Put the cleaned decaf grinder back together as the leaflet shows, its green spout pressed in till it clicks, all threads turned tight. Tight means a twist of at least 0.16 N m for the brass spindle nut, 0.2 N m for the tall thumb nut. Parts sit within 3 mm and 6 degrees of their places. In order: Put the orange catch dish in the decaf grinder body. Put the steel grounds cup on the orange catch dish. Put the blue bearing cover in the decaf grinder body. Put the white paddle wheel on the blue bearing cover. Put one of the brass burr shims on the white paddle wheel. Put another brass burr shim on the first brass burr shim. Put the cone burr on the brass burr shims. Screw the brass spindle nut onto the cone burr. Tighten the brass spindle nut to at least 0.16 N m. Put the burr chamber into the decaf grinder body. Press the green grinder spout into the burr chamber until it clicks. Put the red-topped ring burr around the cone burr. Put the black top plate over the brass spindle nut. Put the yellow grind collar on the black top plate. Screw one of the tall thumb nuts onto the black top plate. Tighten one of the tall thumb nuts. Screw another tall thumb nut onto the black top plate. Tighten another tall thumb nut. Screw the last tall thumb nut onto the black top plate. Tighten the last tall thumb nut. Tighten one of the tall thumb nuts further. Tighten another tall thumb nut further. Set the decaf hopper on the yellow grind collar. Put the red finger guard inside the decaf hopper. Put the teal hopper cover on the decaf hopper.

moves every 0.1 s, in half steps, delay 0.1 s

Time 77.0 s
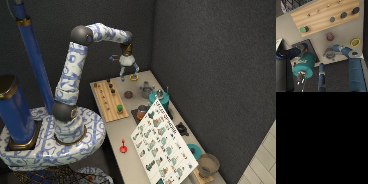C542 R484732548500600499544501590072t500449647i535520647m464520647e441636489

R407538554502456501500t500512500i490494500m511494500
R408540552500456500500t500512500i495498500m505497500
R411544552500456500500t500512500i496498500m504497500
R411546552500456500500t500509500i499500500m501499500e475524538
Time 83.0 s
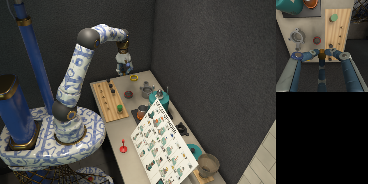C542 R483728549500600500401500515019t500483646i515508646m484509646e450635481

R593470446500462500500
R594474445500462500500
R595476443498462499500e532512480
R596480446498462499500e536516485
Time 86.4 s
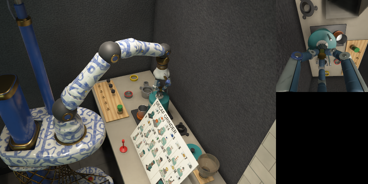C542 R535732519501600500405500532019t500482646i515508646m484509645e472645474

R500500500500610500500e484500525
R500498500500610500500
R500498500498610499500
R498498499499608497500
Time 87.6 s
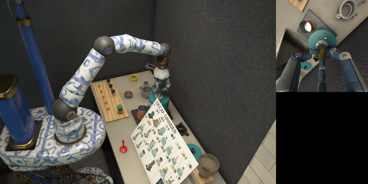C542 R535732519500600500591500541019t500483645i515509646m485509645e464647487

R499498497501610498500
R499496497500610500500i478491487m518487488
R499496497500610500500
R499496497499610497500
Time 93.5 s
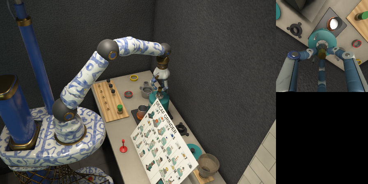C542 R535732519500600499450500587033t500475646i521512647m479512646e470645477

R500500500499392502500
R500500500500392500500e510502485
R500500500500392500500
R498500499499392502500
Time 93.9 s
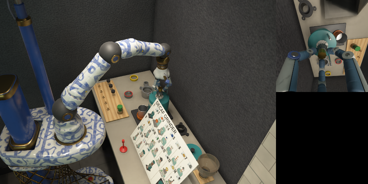C542 R535732519500600500401500516033t500475646i521512647m479512646e472645473

R500500500499400502500
R500500500500436500500
hold
R500498500500496500500
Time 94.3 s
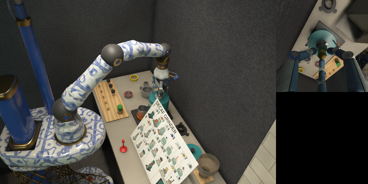C542 R535732519500600500412500452033t500475646i521512647m479512646e475646470

hold
hold
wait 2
R499500497
hold
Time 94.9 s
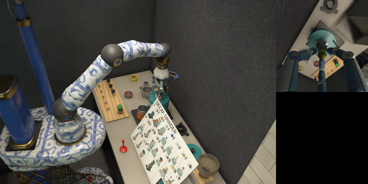C542 R535732519500600500413500450033t500475646i521512647m479512646e475646470

hold
R500500500
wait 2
Rt500505500i496497500m504498500
hold
Ri495497500m504498500
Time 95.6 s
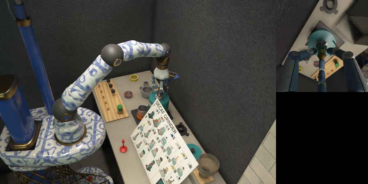C542 R535732519500600500413500450032t500476646i521512647m479512646e475646470

Rt500505500i495497500m504498500
Ri495498500m504498500
Rt500499500i497499500m504498500
Rt500504498i494497497m505497498
Rt500511495i487492492m513493493
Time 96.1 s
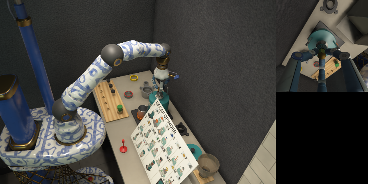C542 R535732519500600500413500450022t500480647i516509648m483509647e475646470

Rt500516493i481489488m518490489
Rt500515493
R500498500500524500500
R500498500500568500500
R500500500501600498500t500511495i485492492m514491492
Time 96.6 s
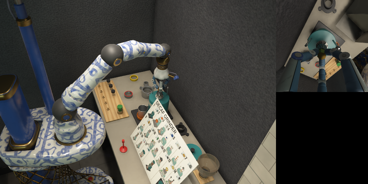C542 R535732519500600500408500462019t500482646i515508646m485509646e475646470

R500498500501610498500t500512494i484491491m515490491
R500498500501612498500t500514493i482490489m517489489e484496525
R500500500500612500500t500516492i480489487m519488488
R500498500501612498500i479488487m520487487
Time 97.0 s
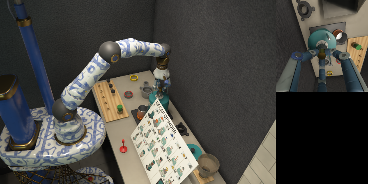C542 R535732519500600500408500540019t500482646i515508646m485509646e472645474

R501498498501612498500
R501498498501612498500
R501498498500612500500
R501498498500610500500
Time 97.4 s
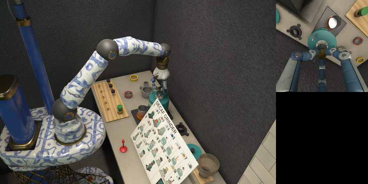C542 R535732519500600500466500594019t500482646i515508646m485509646e469645478

R501498498501610498500
R501498498501612498500e486502524
R501498498501612498500
R501498498500612500500
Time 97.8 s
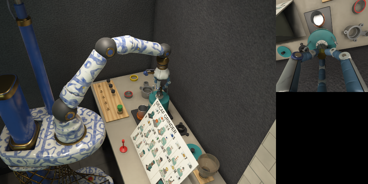C542 R535733519500600500536500593019t500482646i515508646m485509646e467646483

R499498497500612500500
R499498497501612498500
R499498497501612498500
R499498497501612498500
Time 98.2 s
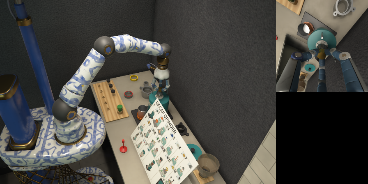C542 R535733519500600500596500528019t500482646i515508646m485509646e465647487

R499498497500612500500e485510526
R499498497498610499500i478489487m519486487
R498498499499610497500
R498498499501612498500
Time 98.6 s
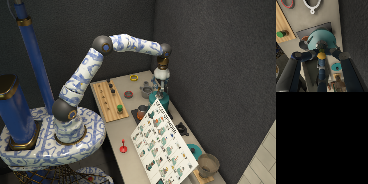C542 R535733519499600500586500450019t500482646i515508646m485509646e462649492

R498498499501612498500
R498498499501612498500
R498498499501612498500
R500498500500612500500
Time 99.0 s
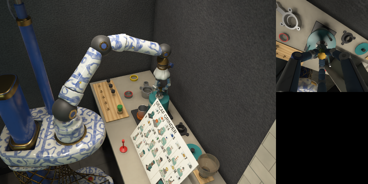C542 R535733519500600501522501402019t500482646i515508646m485509646e460650496

R500498500500612500500e490518527
R500498500499610497500
R500498500499612497500
R500498500501612498500
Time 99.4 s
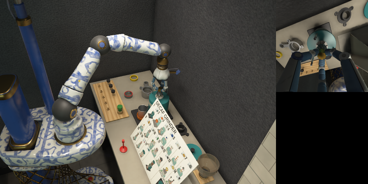C542 R535733519500600500444500417019t500482646i515508646m485508646e458654501

R500498500501610498500
R500498500501586498500
R500498500500544500500
hold
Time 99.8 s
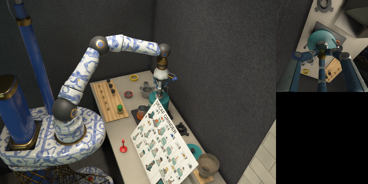C542 R535733519500600500404501471019t500482646i515508646m485508646e456657505

hold
R502498501500494500500t500512494i484491491m515489491
R502498501500486500500t500504498i494497497m505496497
R500498500500476500500t500499500i501500500m499500500
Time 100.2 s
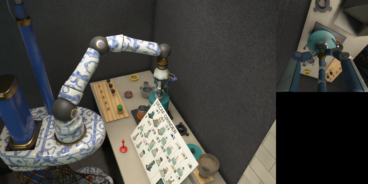C542 R535733519500600500404500470019t500482646i515508646m484509646e456657505

R500498500500462500500t500498500i501500500m499501500e499498497
R500498500500434500500t500498500i502500500m499501500
R500500500499406502500t500498500i502500500m499501500
R501500498499394502500t500496500i505502499m497503500
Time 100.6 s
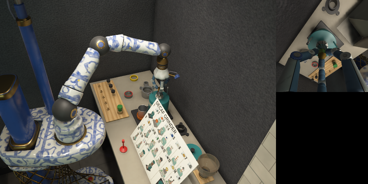C542 R535733519500600500422500438024t500480646i517510647m482509647e457656504

R501500498499392502500t500496500m496503500
R500500500499392502500
R500498500500392500500i502501500
R500500500500392500500e507488483
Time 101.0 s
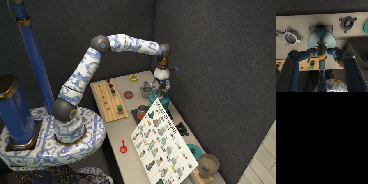C542 R535733519500600500490500401033t500476646i521512646m479512647e459653499

R500500500499392502500
R500500500499392502500
R501498498499392502500
R501498498499392502500
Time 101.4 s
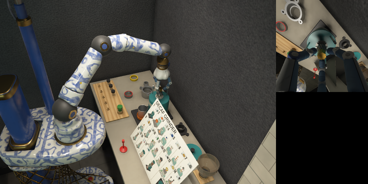C542 R535733519500600500563500423033t500475646i521512646m478512647e461650495

R500500500499392502500
R500500500501392503500
R500500500501392503500e510494485
R500500500499392502500
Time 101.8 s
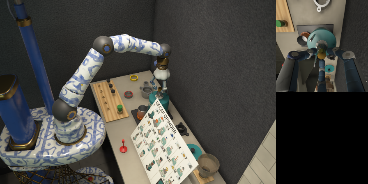C542 R535733519500600500600500491033t500475646i521512646m478512647e463648490

R499500502499392502500
R501500498499392502500
R501500498500392500500
R500500500500392500500
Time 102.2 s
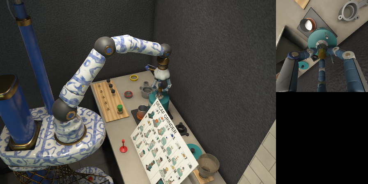C542 R536733519500600500576500564033t500475646i521512646m478512647e466647486

R498498499499392502500
R500498500499392502500
R500500500499392502500
R500500500499392502500
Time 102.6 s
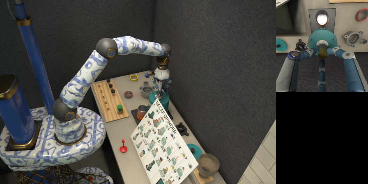C542 R535733519500600500508500600033t500475646i521512646m478512647e468646481

R500500500499392502500e507500486
R500500500500392500500
R500500500500392500500
R500500500499392502500
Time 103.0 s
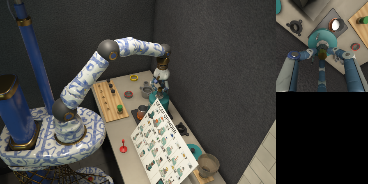C542 R535733519501600500434501576033t500475646i521512646m478512647e470646478

R500500500499392502500
R500500500500392500500
R498500499500392500500
R500500500499392502500
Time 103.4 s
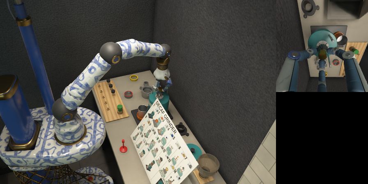C542 R535733519501600500400501506033t500475646i521512646m478512647e473646473

R500500500499400502500e510504488
R501500498500436500500
R498498499
R498498499500496500500
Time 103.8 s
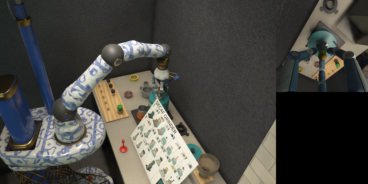C542 R535733519500600500413500450033t500475646i521512646m478512647e475646470

R500500500
hold
Rt500502500i498499500m503499500
Rt500504500i497498500m504498500
Rm504497500
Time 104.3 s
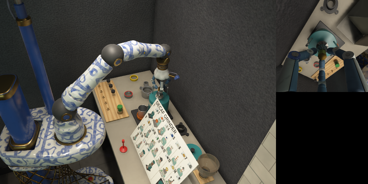C542 R535733519500600500413500450032t500476646i521512646m479512647e475646470

Rt500504500i496498500m504497500
Rt500504501m504497500
Rt500504501i496498501m501500500
Rt500504500i496498500
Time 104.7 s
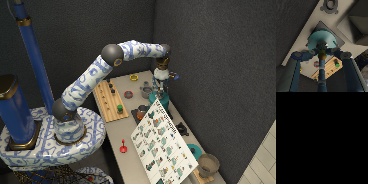C542 R535733519500600500413500450023t500481647i517510646m483510647e475646470

Rt500504498i496498498m506497497
Rt500510495i488493493m515491492
Rt500514493i483490490m520488489
R498500499500508500500
R498498499500546500500t500512494i484491491m518490490
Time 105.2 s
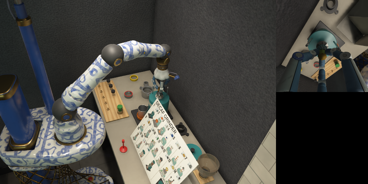C542 R535733519500600500413500450019t500483646i516509646m484509646e475646470

R500498500500588500500i484492491
R500498500501608498500t500514493i483492490m519489489
R500498500501612498500t500515492i480491488m520487488
R500496500501614498500t500517491i478490486m522485486
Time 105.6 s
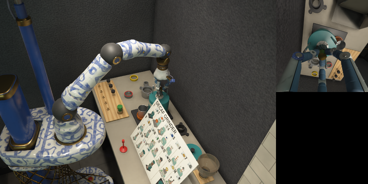C542 R535733519500600500400500500019t500483646i516508646m485510646e473646473

R500496500501614498500t500518490i477489485m523485485
R500496500501614498500
R500496500501614498500i476490485e485500526
R500496500500614500500
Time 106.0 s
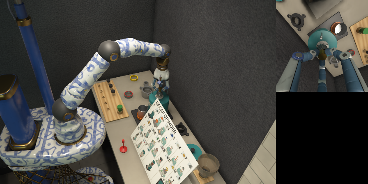C542 R535733519500600500433501574018t500484646i516508646m485510646e471646477

R500496500501614498500
R502496501501614498500
R502494501501614498500t500517491m521484486
R502494501501614498500
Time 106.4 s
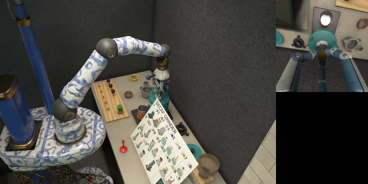C542 R535734519500600499510501600018t500484646i516508646m485510646e468646481

R503494499501614498500
R503494499501612498500
R503494499501612498500e485506526
R503494499501614498500
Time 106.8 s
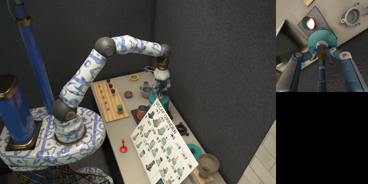C542 R535734519499600500580501560018t500483646i516508646m485509646e466647485

R503494499501614498500
R503494499499614497500
R503494499499614497500t500518490i476491485
R504494498502614497500
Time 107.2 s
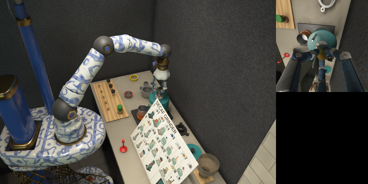C542 R535734519499600500598501482018t500483646i515508646m485508646e463649491

R502494497502614497500
R502494497499614497500i478491486
R501494498499614497500
R501492498501612498500e485514526
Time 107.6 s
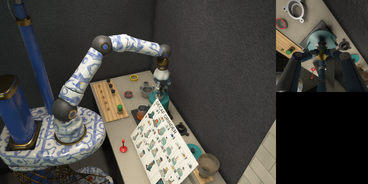C542 R535734519499600500553501415018t500483646i514508645m484508646e461650495

R501492498501608498500
R501494498499578497500
R499492497499544497500i479489486m524486484
R499492497500526500500
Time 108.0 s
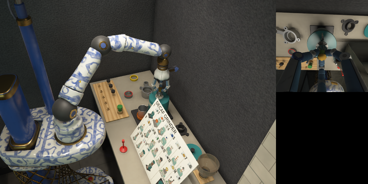C542 R536734519500600500483500401018t500484646i514509645m484508647e459653499

R499492497500522500500
R499492497500522500500
R501492498500524500500
R501492498500524500500
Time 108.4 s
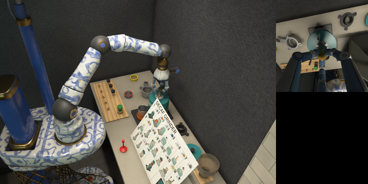C542 R535734519500600500465500406018t500483646i515508646m485509647e458654500

R501492498499524497500m522483484
R501492498499524497500
R501492498501522498500
R501492498500516500500
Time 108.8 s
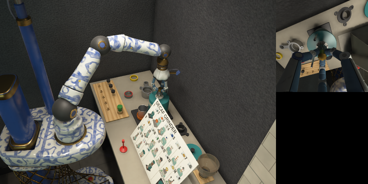C542 R535734519500600500449500414018t500484646i515507646m485510647e458654501

R501492498500512500500i476492486m521481484
R501492498500510500500
R499492497500508500500
R501492498498508499500t500517491i475494486m520480484
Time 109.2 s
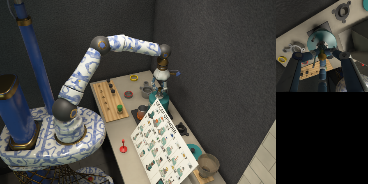C542 R535734519500600500441500419018t500484646i516507646m486511647e458655502

R501492498499508497500
R501492498501508498500
R501492498500508500500
R500500500500500500500
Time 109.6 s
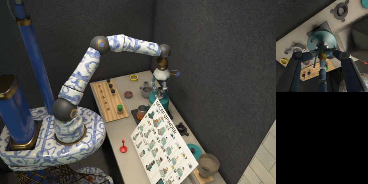C542 R535734519500600500437500422018t500484646i515507646m486511647e458655502

Ri475494486m519479484
hold
hold
hold
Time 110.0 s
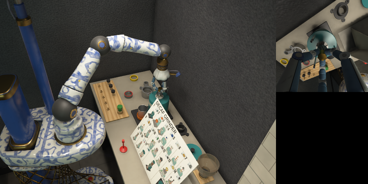C542 R535734519500600500437500422018t500484646i515507645m485510646e458655502

Rt500516492i476493486m520480485
R500496500t500508496i488497494m510491494
R500494500t500499500i500500501m500500501
R500492500i501501500m499500500
R500488500t500499500i501501500m499500500
R498474499t500498500i501501499m499500499
R499458502t500497500i502501500m498501499
